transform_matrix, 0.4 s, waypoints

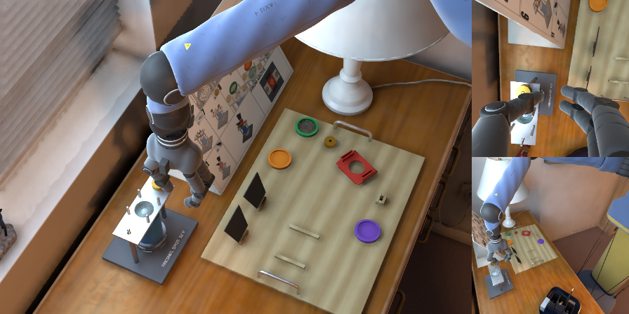R 861 -327 923, 0 0 -100, -100 1 0, 33, tips 0 -27 176, 15 29 178, -15 28 178. Base. Camera 406 408 2222, 24 -53 -81, -92 -39 -1
matrix: -0.010 -1.000 0.003 0.861 -1.000 0.010 -0.002 -0.327 0.002 -0.003 -1.000 0.923; gripper: 0.033; thumb: 0.000 -0.027 0.176; index: 0.015 0.029 0.178; middle: -0.015 0.028 0.178
base: 0.000 0.000 0.000

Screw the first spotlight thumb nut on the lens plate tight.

matrix: -0.018 -1.000 -0.010 0.864 -1.000 0.018 0.004 -0.313 -0.004 0.010 -1.000 0.933; thumb: 0.000 -0.028 0.176; index: 0.015 0.027 0.178; middle: -0.015 0.027 0.178
base: 0.000 0.000 -0.001
